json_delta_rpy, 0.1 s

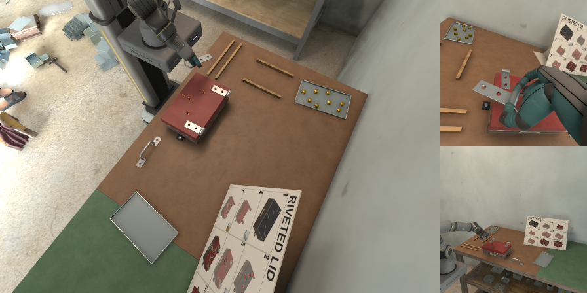R 378 -134 149, 16 34 -93, 90 -43 0, 11, tips 15 23 90, 15 56 91, 5 38 53. Base. Camera 723 -528 702, -19 29 -94, 85 52 -1

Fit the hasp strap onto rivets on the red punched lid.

{"arm": {"position": {"x": -2.0, "y": -8.8, "z": -2.0}, "rotation": {"roll": 0.0, "pitch": 0.2, "yaw": -5.9}, "grip": 0.00}}
